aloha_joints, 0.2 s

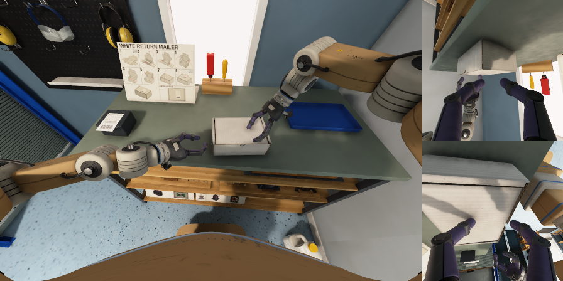R joints 96 19 -105 51 -74 41 -57, 473 -168 104, -16 47 -87, -99 -10 14, 64, tips 0 -40 147, 0 40 147. L joints 49 42 -77 126 -12 -41 -23, 415 41 118, 61 -66 -44, 74 67 0, 27, tips 0 22 146, 0 -22 146. Torso joints 518. Base. Head 0 52. Camera 95 0 531, 62 0 -79, 0 -100 0
[0.862, 0.741, -1.342, 2.200, -0.206, -0.724, -0.402, 0.21, 0.000, 0.022, 0.146, 0.000, -0.022, 0.146, 1.674, 0.325, -1.840, 0.886, -1.285, 0.714, -1.000, 0.51, 0.000, -0.040, 0.147, 0.000, 0.040, 0.147, 0.518, 0.000, 0.000, 0.000, 0.000, 0.901]

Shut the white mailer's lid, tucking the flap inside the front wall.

[0.862, 0.741, -1.342, 2.200, -0.207, -0.724, -0.401, 0.21, 0.000, 0.022, 0.146, 0.000, -0.021, 0.146, 1.669, 0.320, -1.846, 0.878, -1.284, 0.719, -1.002, 0.56, 0.000, -0.048, 0.147, 0.000, 0.040, 0.147, 0.518, 0.000, 0.000, 0.000, 0.000, 0.901]
